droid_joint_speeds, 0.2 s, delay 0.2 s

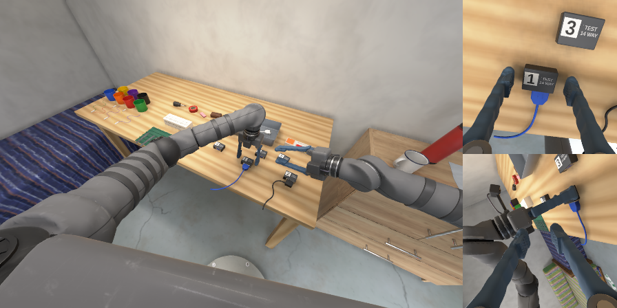R joints 63 66 -84 126 -118 17 -79, 501 -100 975, 47 79 -41, -38 -24 -89, 34. L joints 62 11 -67 74 101 -121 80, 576 20 837, 0 0 -100, -31 -95 0, 80. Camera 96 14 1423, 64 12 -76, 18 -98 0

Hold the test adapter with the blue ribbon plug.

[0.00, 0.00, 0.00, 0.00, 0.00, 0.00, 0.00, 0.73, -0.02, -0.02, 0.04, -0.02, -0.03, -0.02, -0.02, 0.36]
